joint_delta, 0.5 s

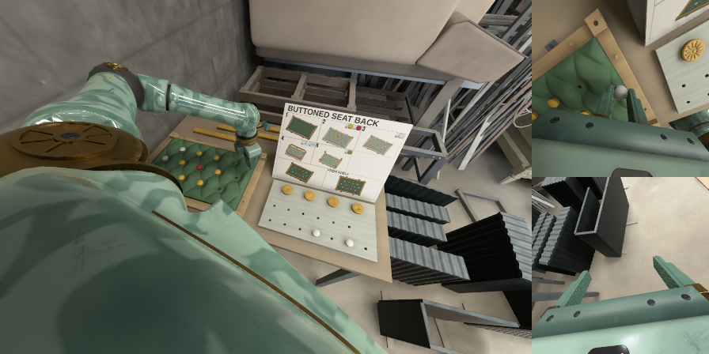R joints -31 18 4 47 21 31 21, 77 -500 655, 64 -37 -68, -65 -74 -21, 110. L joints 68 73 -94 107 97 -79 42, 369 394 952, 0 0 -100, -30 -95 0, 23. Torso joints 451. Base. Head 43 54. Camera 86 50 1478, 43 40 -81, 68 -73 0

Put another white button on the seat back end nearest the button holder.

L475574522407550544306477 B500500500
